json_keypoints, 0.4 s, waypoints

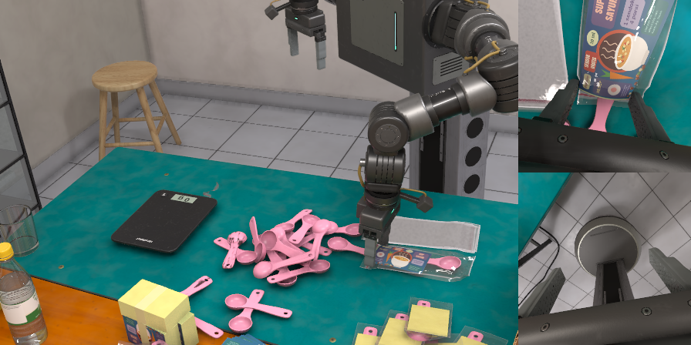R 314 -45 242, 0 0 -100, 0 -100 0, 110. L 487 451 16, 5 -8 -100, 86 52 0, 66. Camera 1261 1470 962, -39 -77 -50, -86 50 -9
{"right": {"points": [313.5, -45.1, 362.4, 313.5, 20.0, 242.4, 313.6, -110.0, 242.3]}, "left": {"points": [481.4, 460.5, 135.2, 524.3, 473.2, 15.8, 450.5, 428.5, 15.7]}}

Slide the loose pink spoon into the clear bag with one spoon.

{"right": {"points": [313.6, -45.1, 362.4, 313.6, 20.0, 242.4, 313.7, -110.0, 242.3]}, "left": {"points": [481.0, 460.0, 140.1, 527.4, 474.8, 20.7, 446.7, 425.8, 20.6]}}
